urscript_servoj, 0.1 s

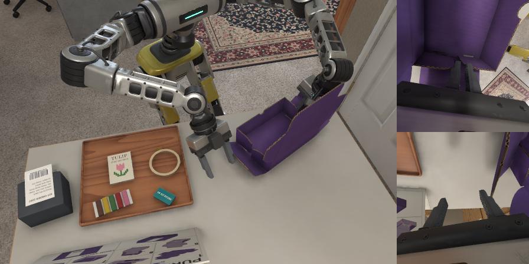R joints 117 48 -123 103 -104 55 -120, 559 -240 113, 55 1 -84, -1 100 1, 65. L joints 102 15 -116 52 -57 90 -58, 538 134 73, -24 -5 -97, -97 0 24, 11. Torso joints 335. Base. Camera 858 -523 822, -49 35 -80, 59 80 -2
servoj([2.0469, 0.8416, -2.1437, 1.7899, -1.8085, 0.9542, -2.1013]) # right
rq_move(104) # right
servoj([1.7750, 0.2621, -2.0291, 0.9090, -0.9867, 1.5629, -1.0159]) # left
rq_move(230) # left
set_torso([0.335])
set_base([0.000, 0.000, 0.0000])

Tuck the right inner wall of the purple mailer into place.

servoj([2.0424, 0.8065, -2.1324, 1.7837, -1.8077, 0.9651, -2.0732]) # right
servoj([1.7621, 0.2581, -2.0327, 0.9012, -0.9919, 1.5506, -1.0222]) # left
rq_move(228) # left
